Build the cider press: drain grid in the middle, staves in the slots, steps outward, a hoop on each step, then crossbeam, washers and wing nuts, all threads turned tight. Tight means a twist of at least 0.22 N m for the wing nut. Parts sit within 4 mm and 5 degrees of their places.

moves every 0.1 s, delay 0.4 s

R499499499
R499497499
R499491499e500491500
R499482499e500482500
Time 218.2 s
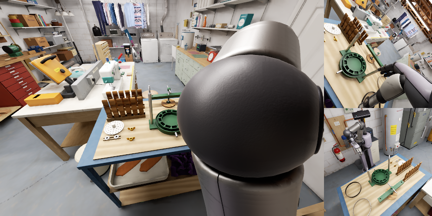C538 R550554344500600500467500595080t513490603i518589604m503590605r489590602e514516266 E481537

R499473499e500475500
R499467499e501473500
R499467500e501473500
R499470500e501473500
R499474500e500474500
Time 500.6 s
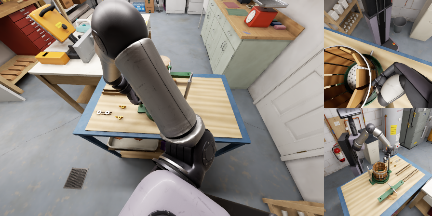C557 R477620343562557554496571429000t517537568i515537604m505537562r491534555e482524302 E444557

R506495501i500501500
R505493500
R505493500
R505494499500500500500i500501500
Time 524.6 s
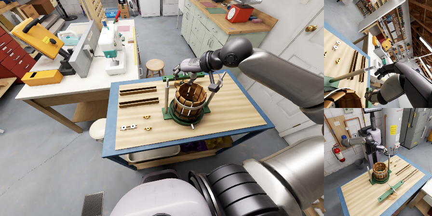C556 R523577340496597525419483556042t513512604i520567605m505566605r492534555e599553269 E490556

R515497527497534507500
R515499528498533508500
R515503530499533508500
R514506532499533509500
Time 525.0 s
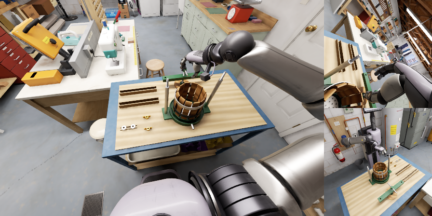C556 R530575348498598520449482584042t513512604i520567605m505566605r492534555e597550270 E490556

R513510536500534509500
R511514538501533510500e480490522
R509519542502533511500
R507523544504532512500
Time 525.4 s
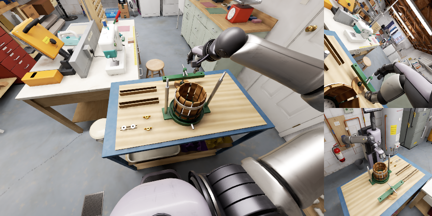C556 R534576358497598519483480597042t513512604i520567605m505566605r492534555e593544273 E490556

R505528547506532513500
R503532548508531513500
R501535548510530514500
R499536548511530513500
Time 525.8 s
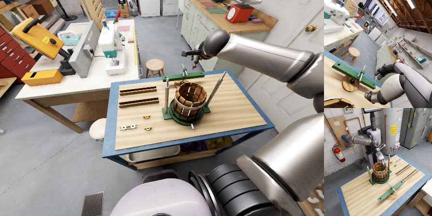C556 R538582372492597523524480595042t513512604i520567605m505566605r492534555e585540282 E490556

R498537545513530513500
R496537542514530511500e457529537
R495535537516530510500
R495532531516530508500
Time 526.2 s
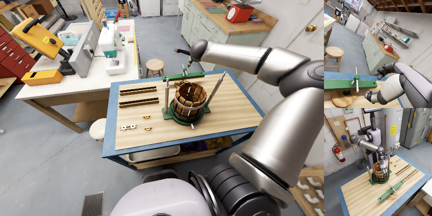C556 R539593389488593536560478577042t513512604i520567605m505566605r492534556e573542294 E490556

R495526523517529506500
R495522515515527503500
R496518507511520502500
R497515502507513501500
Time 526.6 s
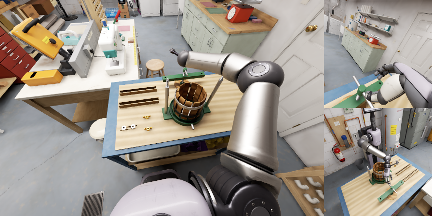C556 R538607405495582557587476542042t513512604i520567605m505566605r492534556e558553306 E490556

R499509499
hold
hold
hold
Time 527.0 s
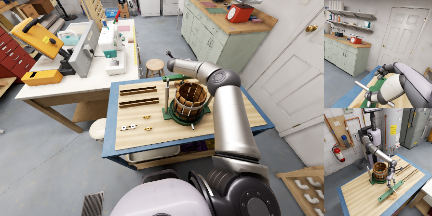C556 R538613408507575566595475519042t513512604i520567605m505566605r492534556e545562311 E490556

hold
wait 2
R499497498
hold
hold
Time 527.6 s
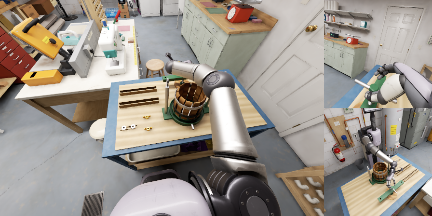C556 R538614408508574567595475517042t513512604i520567605m505566605r492534556e544563311 E490556

hold
R500509498
R499518498500501500500
R499526498
R498525498
R499517498
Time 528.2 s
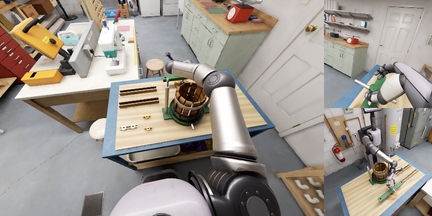C556 R538614408508574567595475517042t513512604i520567605m505566605r492534556e544563311 E490556

R499513497500500500500
R499513498
hold
hold
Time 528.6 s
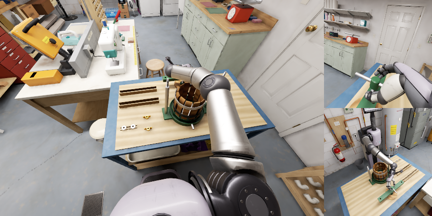C556 R538620409509574567595474516042t513512604i520567605m505566605r491535554e542567313 E490556

Rt500513500i498494501m498494501r500499501
Rt499516500i499492500m498491499
Rt499516500i499492500m498491499
Rt501516499i500490499m500490498
Rt502517497i500491499m500491498
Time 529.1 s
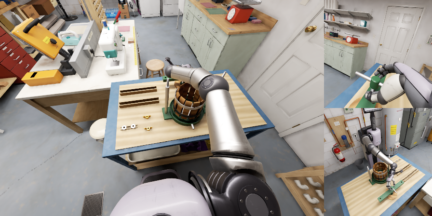C556 R538620409509574566595474516042t513512604i520567605m505566605r491535554e542568313 E490556

Rt503521494i500490498m501491498r500500501
Rt502522493
Rt501522493
Rt499522493
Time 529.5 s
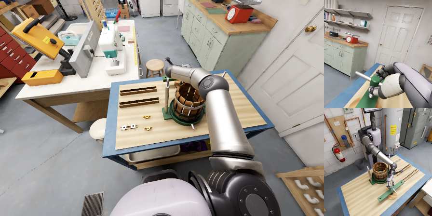C556 R538620409509574566595474517018t513526606i519558606m503557605r491535554e542567313 E490556

Rt499523492m500491497
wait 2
R500501500
R500489499
R500473499e509483497
R500456496t503522492e512475496
R500439490t505522492e517466492
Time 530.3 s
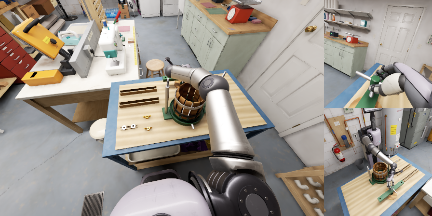C556 R538620409509575566595474517017t512528606i520559606m502557605r491536554e542567313 E490556

R501435483t504516494e519461489
R501438479t501506497e522461485
R501440475e524461482
R500442469
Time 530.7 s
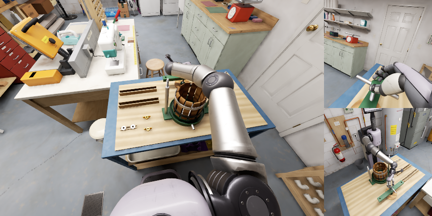C556 R538611407509574566595474516000t513542602i519551604m503552604r491535555e546559310 E490556

R498443463500499500500
R495449457
R491455451500499500500
R490464445500499500500e524476473
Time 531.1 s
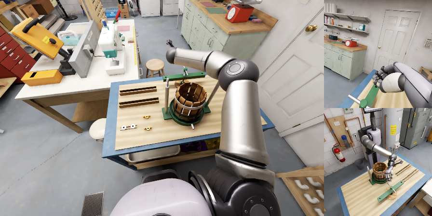C556 R538590400508574567595474516000t514546600i519552604m503549603r491535555e554546305 E490556

R491473440e526481473
R495480437500500500500e528485473
R499485435e527487472
R502488435500501500500e526491473
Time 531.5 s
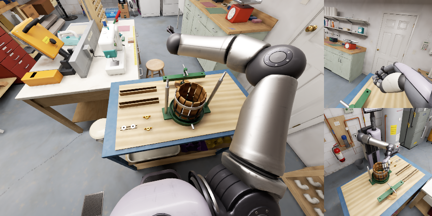C556 R537573386507574567595474517000t514546600i519552604m503549603r491535555e562534296 E490556

R504492438500502500500
R503499452
R502506468
R500508484
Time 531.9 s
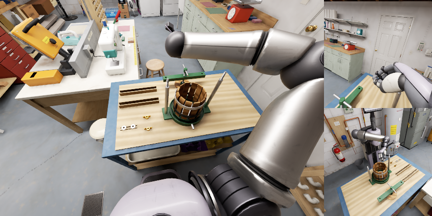C556 R536565362507573568595474518000t514546600i519552604m503549603r491535555e571530286 E490556

hold
hold
hold
hold
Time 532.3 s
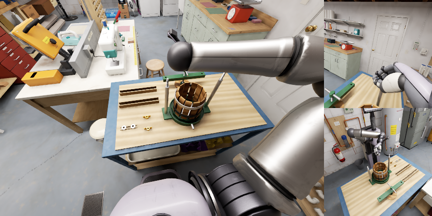C556 R537565349508573568595474516000t514546600i519552604m503549603r491535555e576529281 E490556

hold
R499500500
R498501501
hold
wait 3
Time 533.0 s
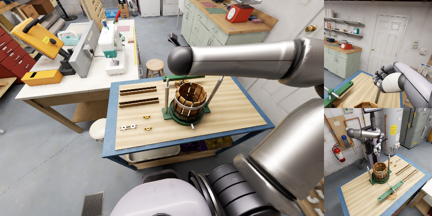C556 R537566348508573568595475516000t514546600i519552604m503549603r491535555e576529281 E490556

R499498498500499500500
R499496496500498500500
R499494494500496500500
R499493493500495500500
R499493492501495500500
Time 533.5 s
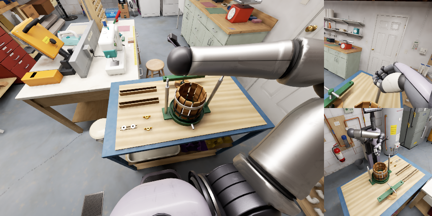C556 R537566348508573568595475516000t514546600i519552604m503549603r491535555e576529281 E490556

R499493492501495500500
R499493493500495500500
R499493493500495500500
R499494494500496500500
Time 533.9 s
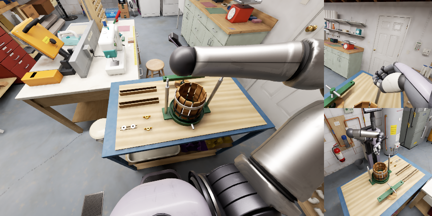C556 R537564346504573568594475522000t514546600i519552604m503549603r491535555e579530279 E490556

R499495495
hold
R499498499500499500500
hold
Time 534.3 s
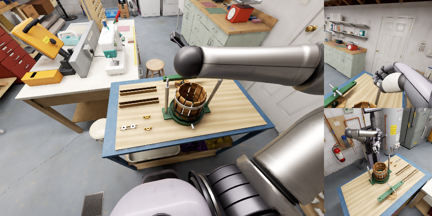C556 R537562344500573568593475527000t514546600i519552604m503549603r491535555e582530276 E490556

hold
hold
Rt501503499i500499500
Rt500491504i500508503m500506502r500499504
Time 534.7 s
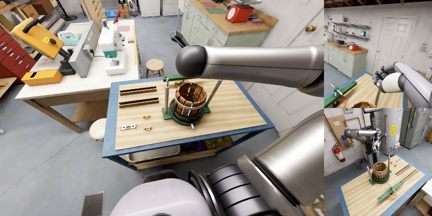C556 R537562343499573568593475528000t514546600i519552604m503549603r491535555e583531275 E490556

Rt499471507i501521503m500514504r500500521
Rt497454505i499531500m500528504r499520542
Rt500457502i498526498m500531502r498550543
Rt500466497i498517497r499552527
Ri499508498m500516498r500534508
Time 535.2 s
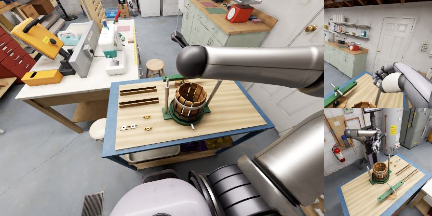C556 R537562343499573568593475528006t513538603i520560607m503554605r491533560e583531275 E490556

Rr500514499
Rr500508499
R498505506500503499500t500510501i500491501m500493500r500494499
R498514518501507498500t500515501i500488501m500489500r500490499
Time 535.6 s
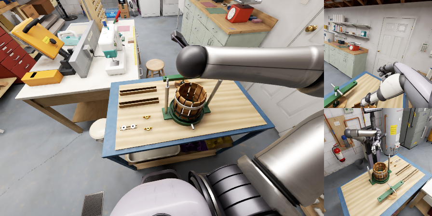C556 R537562343499573568593475528080t513493604i518587605m503585607r490582603e583531275 E490556

R498525534502510498500t500515501i500488501m500489500e475501529
R499533547502510499500t500511500i500490500m500489500r500489500e472506535
R501537554501508499500t500504500i500490500m500489500r500495500e473512536
R502538556501506500500t500505500m500490500r500495500e473515534
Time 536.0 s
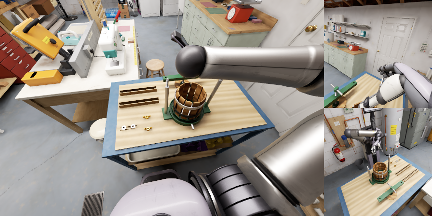C556 R537563346502573569593474525071t513498605i518581606m503583606r490580602e580530278 E490556

R503537555500504500500t500504500i500498500m500495500r500495500e474519532
R502538555i500498500m500497500e474521531
R501538555t500501500e474524530
R501539555500500500500t501510499i500492499m500496499e473527529
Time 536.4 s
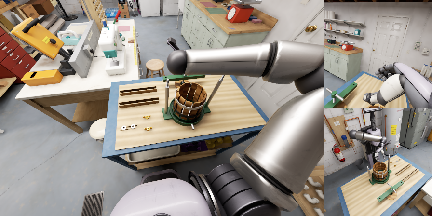C556 R538577365511572569595473514047t513509605i518568606m503569606r490571602e571533289 E490556

R500540554499499501500t500504499i500498499m500498499e472531527
R500541553t499500500i500501500m500500499e471535525
R499541551499498501500t499496500m500502500e469539524
R499541549
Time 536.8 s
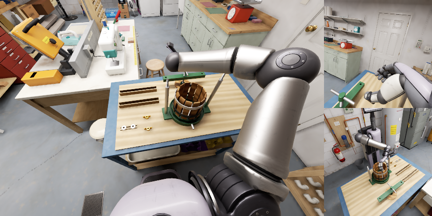C556 R539589382512572568595473512041t513512605i518566606m503566606r490567602e561541300 E490556

R498538540
R498533526500499500500
R498523513
hold
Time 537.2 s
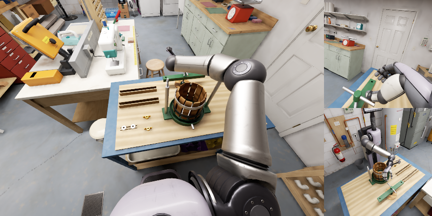C556 R539604400510574567596474514041t512513604i518567606m503567605r490567602e550554308 E490556

hold
R500500499
hold
hold
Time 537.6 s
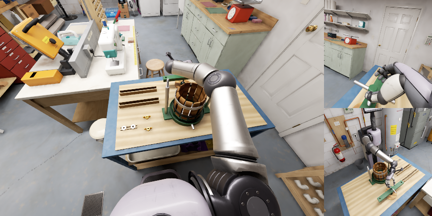C556 R538614408510574567595474515042t512512604i518567606m503567605r490567602e543563311 E490556

R499498499
R499499499
R499504499
R499511499
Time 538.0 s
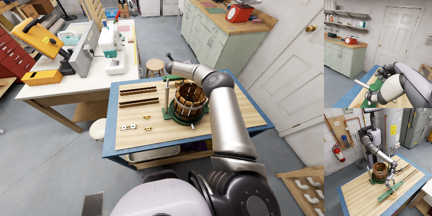C556 R539614408510574567595474515042t512512604i518567606m503567605r490567602e543564311 E490556

R499516499
R499518499500501500500
R498519498
R498517498
R499511498
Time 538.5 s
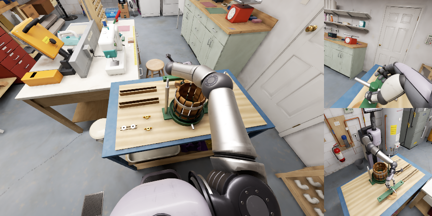C556 R539618408510574567595474515042t512512604i518567606m503567605r490567602e543565312 E490556

hold
hold
R499499499
hold
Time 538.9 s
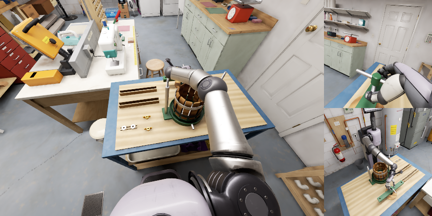C556 R538624408510574567596474514042t512512604i518567606m503567605r490567602e541569312 E490556

hold
Rt500507500i500494499m500494500
Rt499513501i501495501m500495502
Rt500515500i501491499m500492499
Rt501516499i501492499m500491498
